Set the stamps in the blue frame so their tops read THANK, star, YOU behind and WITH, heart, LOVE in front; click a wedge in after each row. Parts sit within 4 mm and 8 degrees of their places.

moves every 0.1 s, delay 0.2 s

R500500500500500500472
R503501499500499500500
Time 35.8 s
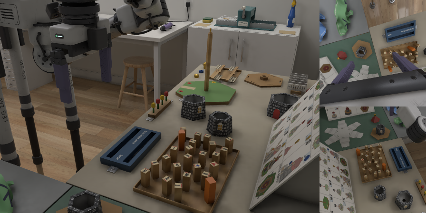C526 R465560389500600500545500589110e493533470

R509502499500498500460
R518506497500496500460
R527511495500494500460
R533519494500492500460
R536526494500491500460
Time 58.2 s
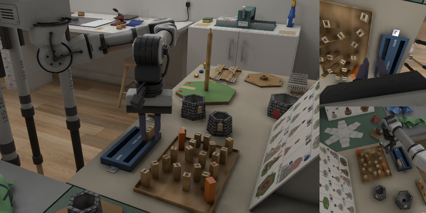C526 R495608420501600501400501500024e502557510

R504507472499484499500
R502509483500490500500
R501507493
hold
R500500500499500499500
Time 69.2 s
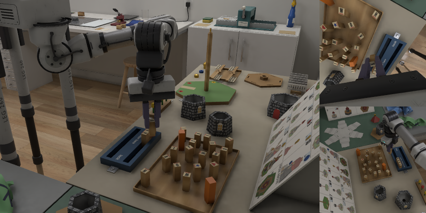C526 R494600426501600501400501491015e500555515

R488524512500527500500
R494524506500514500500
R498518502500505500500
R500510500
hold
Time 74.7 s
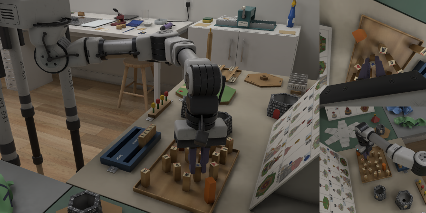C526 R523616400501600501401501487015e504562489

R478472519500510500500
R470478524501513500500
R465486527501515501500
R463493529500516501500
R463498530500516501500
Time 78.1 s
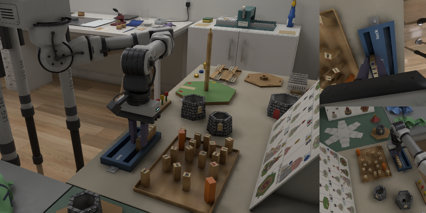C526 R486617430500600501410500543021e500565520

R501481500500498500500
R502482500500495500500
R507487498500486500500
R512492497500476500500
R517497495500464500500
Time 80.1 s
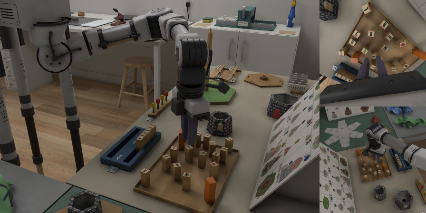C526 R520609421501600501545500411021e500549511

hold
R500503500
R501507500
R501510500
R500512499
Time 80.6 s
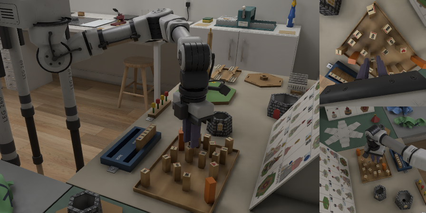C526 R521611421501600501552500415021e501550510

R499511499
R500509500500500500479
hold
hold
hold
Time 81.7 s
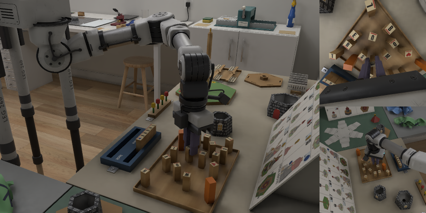C526 R521617421501600501552500415015e501553510

R497475501500505500500
R494470501500512500500
R488473502500524500500e498494502
R482479503501534500500
R479487503501542500500
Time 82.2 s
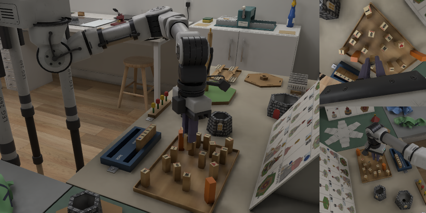C526 R519606421501600500541500409015e500548511

R478493503500546501500
R477497503500547501500
R476499504500547500500
R476500504500547500500
R476501503501547501500
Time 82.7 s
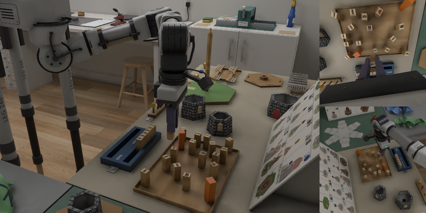C526 R507601423501600500461501408015e500549513

R476500503501547501500e503513500
R476500503500547500500
R477500503500547500500
R477501504500547500500
R478503503500544501500e500503500
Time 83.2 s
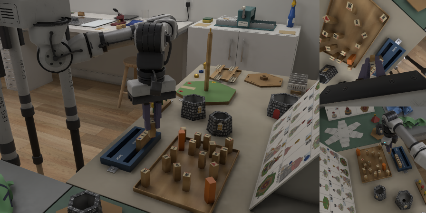C526 R494601424501600501404501471015e501555514

R480507502500539501500e499496502
R485514501500528500500e500500501
R491521501500518500500e501508500
R496523501e501511500
R499518500500502500500e501509500
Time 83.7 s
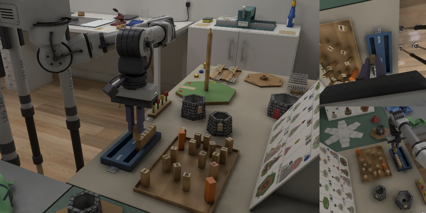C526 R484605425500600500408500538015e501556515

R500510500
R500503500500500500500
hold
hold
R501501500
R502503501
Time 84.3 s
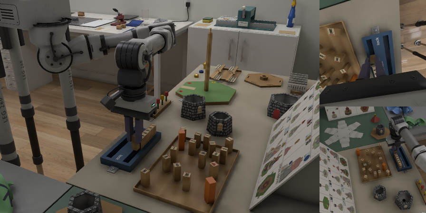C526 R484612426500600501409500542015e501560515

R501506501
R500508500
R500509500
R500509500
R501507501
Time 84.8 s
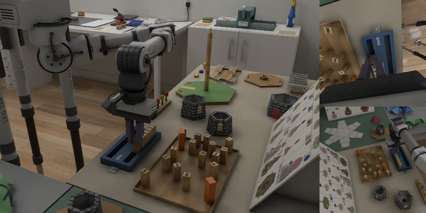C526 R484615426500600501409500542015e501561515

R501504502500500500510
R501502502500500500506
hold
hold
hold
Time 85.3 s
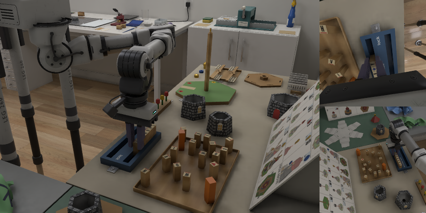C526 R484617427500600501409500542024e501562516

hold
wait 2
R500493500
R500485500
R500482500
R502482500500502500500
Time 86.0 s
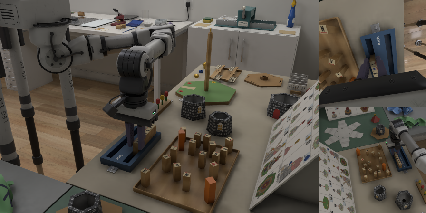C526 R484616427500600501409500542021e501562516

R510487498500510500500
R520493495500518500500
R533498491500530500500
R544499488500541500500
R550500487500547500500
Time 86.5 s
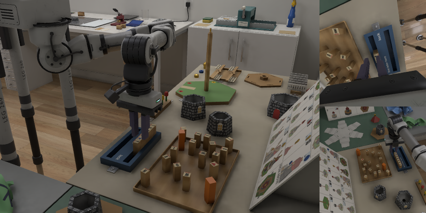C526 R490608425500600501420500559021e501560515

R553501486500549499500
R554501486500549499500
R553500486500549499500
R550501487500547499500
R544503488500541499500
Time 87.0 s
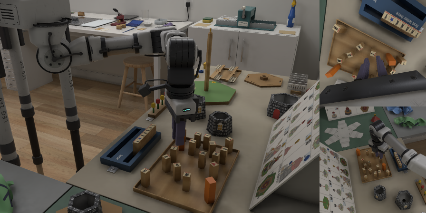C526 R515608419500600501485499599021e503563508

R532506491500530499500
R520509495500519499500
R509506498500509499500
R503502499
hold
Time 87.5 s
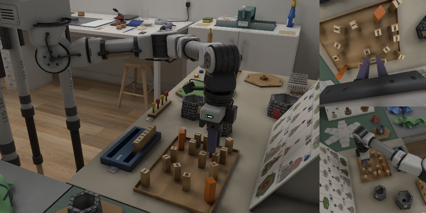C526 R535610414500600501548499588021e504564499

hold
R500506500
R499511500499499500500
R499514500
R500513500500500500479
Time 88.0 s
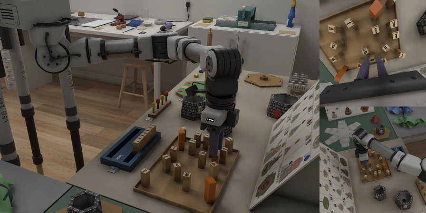C526 R536613414501600501550499587021e504565498

R500508500
R499503499
hold
hold
hold
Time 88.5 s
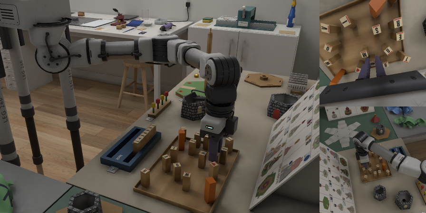C526 R536617414501600501550499587015e504567499

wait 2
R501493500
R501485500
R500475501
R499470501500499500500
R494472501500495500500
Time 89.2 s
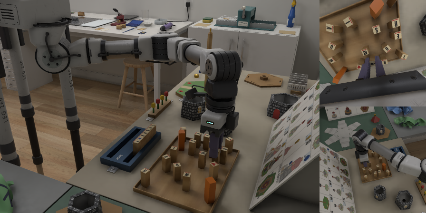C526 R536613414501600501550499587015e504566499

R487479502500489500500e498484505
R475486504500478500500e497481511
R464493506500468500500e496483516
R456498508500461501500e496488518
R451500508500457501500e497493515
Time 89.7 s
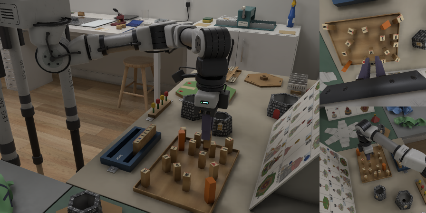C526 R528601415501600500527499596015e503557501

R449500509500456501500e496490515
R450500509500455501500e495487513
R450500508500455501500e495486510
R450500508500456501500e495485507
R455503507500461501500e498494504
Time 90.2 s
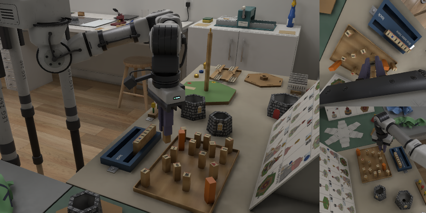C526 R502601419501600501449500586015e501550509

R464507506500468501500e500501502
R476515504500479501500
R487522502500488501500
R494522500
R499518500
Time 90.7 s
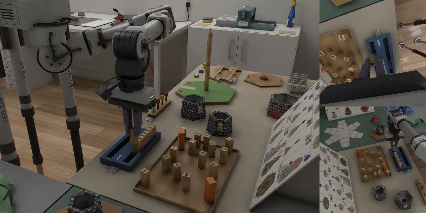C526 R483605422500600501411500545015e500547511

R500510500
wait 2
R500500500
hold
R501501501
R502503502
R501506501499499500500
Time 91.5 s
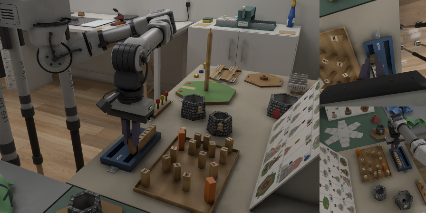C526 R482612422500600501410499543015e500551511

R500508500
R500509500500500500500
R501509500
R501506501
R501504502500500500511
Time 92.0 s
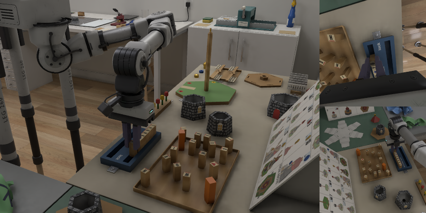C526 R482615422500600500409500542015e501552512

R501502502
hold
hold
hold
hold
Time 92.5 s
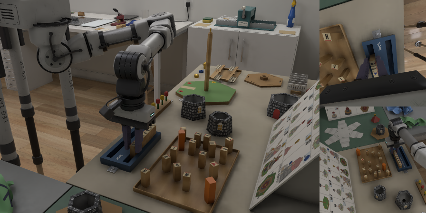C526 R483617423500600500409500542026e501553512

R500493500
R501485500500499500500
R503478501500494500500
R507476501500487500500
R513481501500474500500
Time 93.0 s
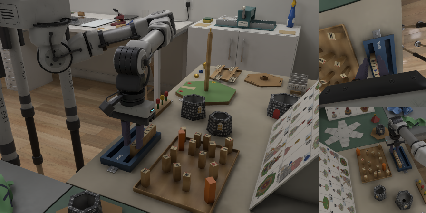C526 R483613423500600500409500541026e500552513

R519489501500462500500
R524496501500454500500
R526499501501450500500
R526500501501449500500
R526500501500448500500
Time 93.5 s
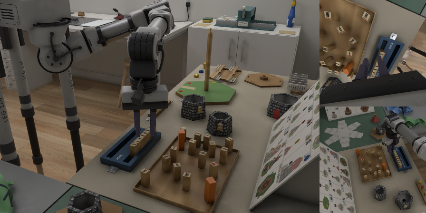C526 R493606424500600500402500479026e498544515

R527500502500448500500e502507503
R527500502500448500500e503510502
R527501501500448500500e500499500
R526500502500448499500e497490498
R526500501500448499500e501501498
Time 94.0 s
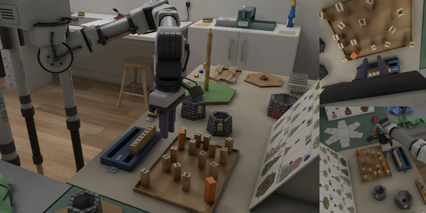C526 R507606425499600500462500407026e497543515

R527500502500448500500e503508497
R527501501500448500500e502503496
R526501501501448500500
R526501501501448500500
R527501502500449499500
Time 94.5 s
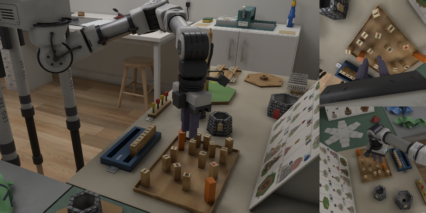C526 R521606426500600500556500417026e497543514

R525504502500452499500
R522507501500457500500
R516511500500469500500
R510512500500481499500
R504508500500491499500
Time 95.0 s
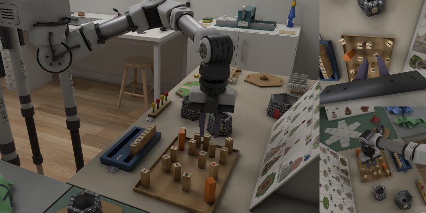C526 R535608427500600501599500489026e497539510

R501503501500497500500
hold
R500500500
hold
R501502500500499500500
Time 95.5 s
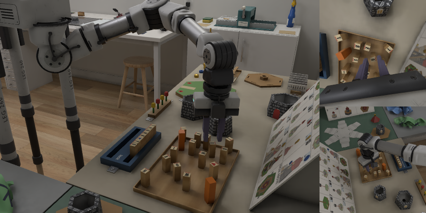C526 R536611427501600501600499501026e498540509

R501505501500498500500
R501509500
R500511500
R500511500
R500509500500500500474
hold
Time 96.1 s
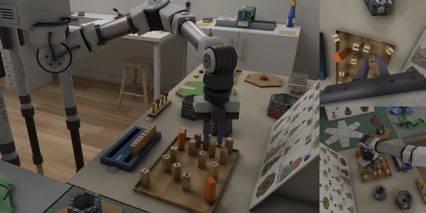C526 R537615427501600501600499503026e499542509

R500501500
hold
hold
hold
hold
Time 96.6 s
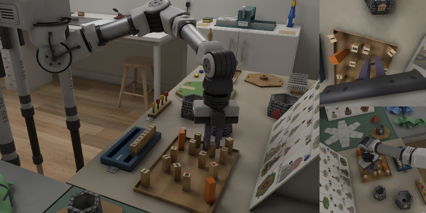C526 R537617427501600501600499503015e499543509

hold
R498493500500503500500
R496484500500508500500
R490475499500519500500
R483471497500531500500
R477473497500541500500e497496506
R474478497500548500500e503512508
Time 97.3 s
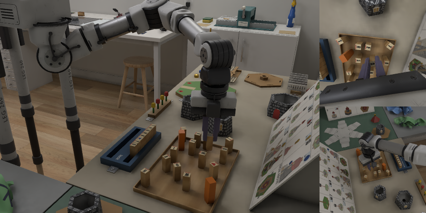C526 R532607426501600500597499476015e497539510

R474486497500550500500e505518507
R474493496500551500500e504513503
R473498496501551500500
R472499496500551500500
R472500496500551501500
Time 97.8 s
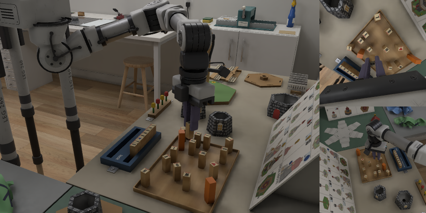C526 R519600424501600500547500412015e498544513

R473500496500551501500
R473500496500551500500e501503498
R473500496500551500500
R473500496500551500500
R473500496500550500500
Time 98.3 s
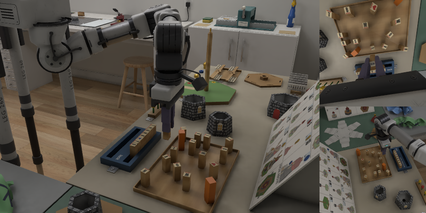C526 R505600422501600500455501411015e499547513

R473500496500550500500
R472500496500551501500
R473500496500551501500
R474500496500548500500
R478503497500540500500
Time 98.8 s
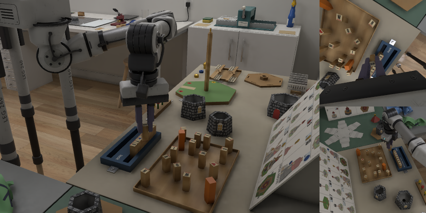C526 R490600420500600500401500485015e501551510

R484507497500531500500
R491516498500519500500
R496523499500508500500
R498523500
R499518500500501500500e502514501
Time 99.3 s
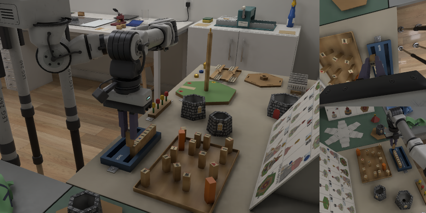C526 R481605418500600500409500541015e503556506

R500510500e501509500
hold
hold
hold
R501501501
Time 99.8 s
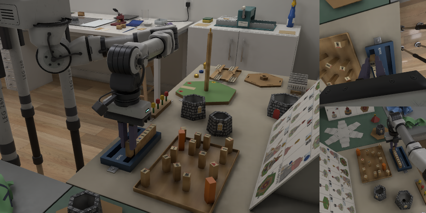C526 R480612418500600500410500543015e503561506

R501503502
R500506502
R500508500
R500509500
R500509500
R501506502
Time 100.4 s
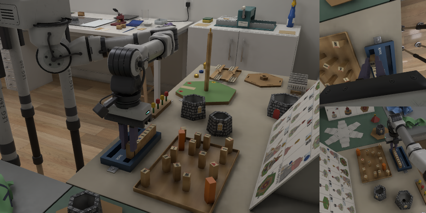C526 R481614419500600500410500543015e503562507

R501504503500500500510
R501502502500500500509
hold
hold
hold
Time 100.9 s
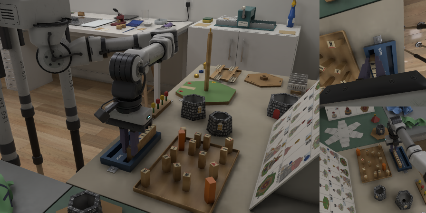C526 R481617419500600500410500543015e503564508

hold
hold
hold
R500493500
R500485500
R502478501500499500500
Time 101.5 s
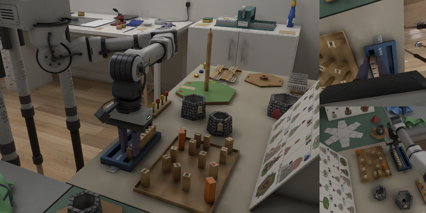C526 R481617419500600501410500543024e503564508

R507475503500497500500
R516480507500494500500
R525489511500490500500
R534496514500487500500
R539499516500485500500
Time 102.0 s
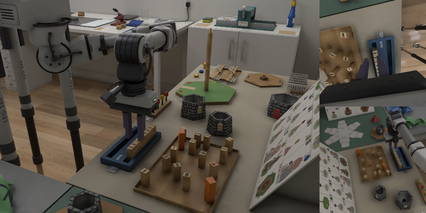C526 R486606421500600500407500537024e502559510

R541500517500484500500
R541500516500484499500
R538501515501485499500
R534502514501487500500
R525503510500491500500
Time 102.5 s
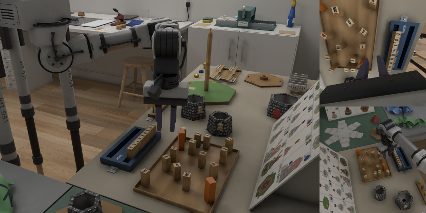C526 R507605430500600500400500509024e500558520

R515504506500494499500
R507503503
hold
hold
hold
